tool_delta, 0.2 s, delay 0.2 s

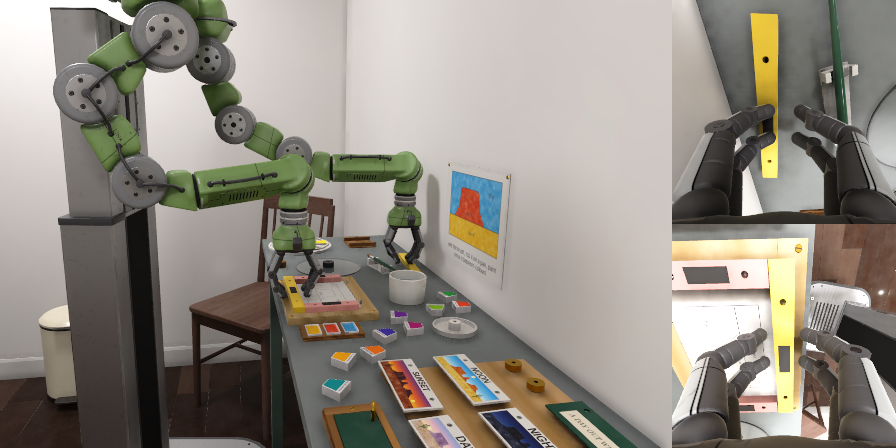R -89 372 1081, 0 100 0, -98 0 -20, 36, tips 19 -26 147, 18 25 147, -18 25 147, -18 -25 147. L 194 384 1400, 0 100 0, -100 0 -7, 20, tips 18 18 147, 18 -18 146, -18 -17 146, -18 17 146. Base. Camera 413, 0 20 98, 100 -1 0

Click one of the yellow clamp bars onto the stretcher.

R483498504500500500498t500501500i500500500m500500500r500500500 L500500501500500500499t500500500i500500500m500500500r500500500
